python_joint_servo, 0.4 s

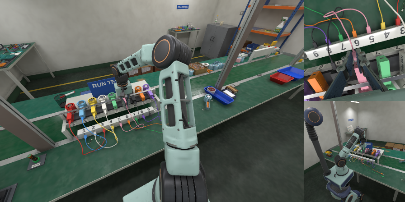R joints 27 44 42 89 -33 58 25, 584 19 160, 3 1 -100, 1 100 1, 11. Torso joints 324. Base. Camera -4 99 717, 67 -32 -67, -43 -90 0
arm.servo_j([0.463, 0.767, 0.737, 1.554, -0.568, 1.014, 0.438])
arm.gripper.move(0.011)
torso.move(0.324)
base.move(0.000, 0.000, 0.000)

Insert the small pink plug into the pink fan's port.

arm.servo_j([0.446, 0.787, 0.730, 1.519, -0.570, 1.027, 0.434])
arm.gripper.move(0.000)
